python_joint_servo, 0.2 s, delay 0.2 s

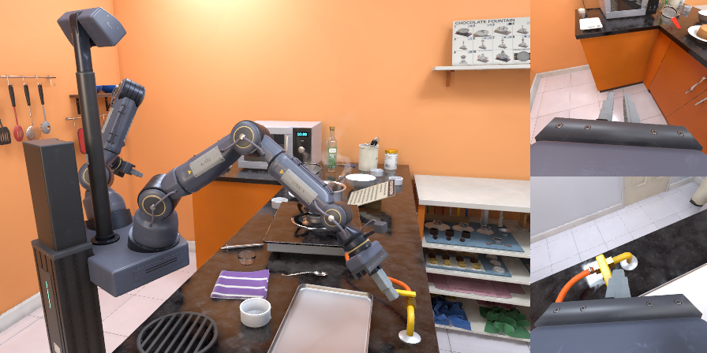R joints 53 41 -32 69 6 14 16, 231 -864 937, 3 -67 -74, -100 -4 0, 0. L joints -33 36 -108 143 109 72 -146, 343 397 1025, 83 11 -54, 8 -99 -7, 16. Torso joints 547. Base. Camera -585 -1184 1430, 73 64 -24, 65 -76 -1
right.servo_j([0.927, 0.714, -0.561, 1.200, 0.099, 0.244, 0.280])
right.gripper.move(0.000)
left.servo_j([-0.567, 0.620, -1.882, 2.503, 1.901, 1.253, -2.552])
left.gripper.move(0.016)
torso.move(0.547)
base.move(0.000, 0.000, 0.000)

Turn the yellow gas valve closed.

right.servo_j([0.920, 0.711, -0.567, 1.206, 0.098, 0.241, 0.285])
right.gripper.move(0.005)
left.servo_j([-0.573, 0.621, -1.890, 2.500, 1.895, 1.253, -2.544])
torso.move(0.545)
base.move(0.000, 0.000, 0.002)
